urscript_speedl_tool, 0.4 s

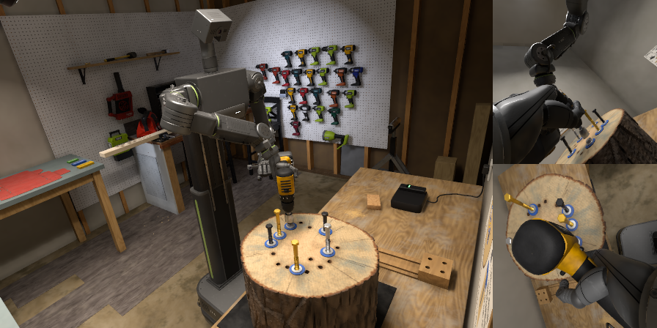R 117 460 923, 88 38 -27, -42 90 -14, 6, tips 28 27 94, 20 54 85, 4 37 75, -8 30 70, -24 43 68. L 3 518 1046, -5 57 -82, 4 82 57, 0, tips 29 -55 86, 17 -35 54, 5 -34 54, -8 -32 49, -19 -32 45. Base. Camera 1566, -5 38 92, 99 12 0

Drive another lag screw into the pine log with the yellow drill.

speedl(in_tool([0.001, -0.002, -0.001, 0.00, 0.00, 0.00]), a=5) # right
rq_move(255) # right
set_thumb([0.000, 0.000, 0.000]) # right
set_index([0.003, -0.001, 0.000]) # right
set_middle([0.000, 0.000, 0.000]) # right
set_ring([0.000, 0.000, 0.000]) # right
set_little([0.000, -0.002, 0.000]) # right
speedl(in_tool([0.000, -0.002, -0.001, 0.00, 0.00, 0.00]), a=5) # left
rq_move(255) # left
set_thumb([0.000, 0.000, 0.000]) # left
set_index([0.000, 0.000, 0.000]) # left
set_middle([0.000, 0.000, 0.000]) # left
set_ring([0.000, 0.000, 0.000]) # left
set_little([0.000, 0.003, 0.003]) # left
set_base([0.000, 0.000, 0.000])
